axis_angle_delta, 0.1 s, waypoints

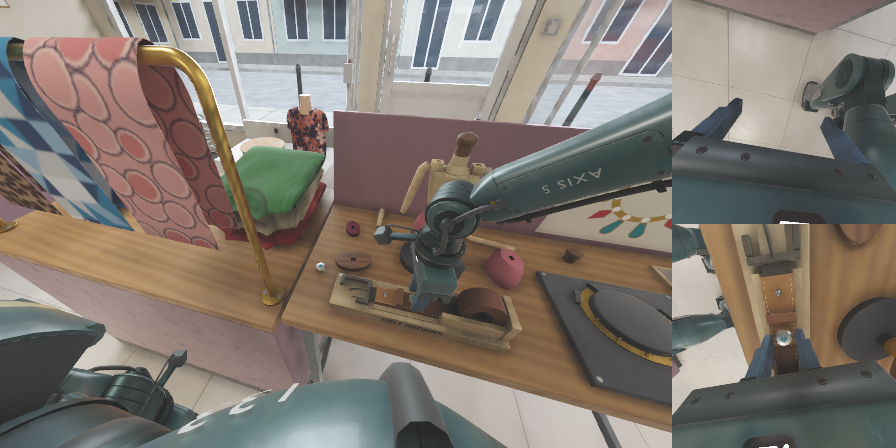R 380 -68 834, 0 0 -100, 99 11 0, 30. L 105 340 607, -1 0 -100, -1 -100 0, 110. Base. Camera 111 22 1220, 73 19 -65, 26 -97 0

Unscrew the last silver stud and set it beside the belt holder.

right position: 0.0 0.0 -0.6; rotation: 0.00 0.00 -1.00 3.5
left position: 0.0 0.0 0.1; rotation: 0.29 -0.78 0.56 0.6
base: -0.1 0.0 0.0
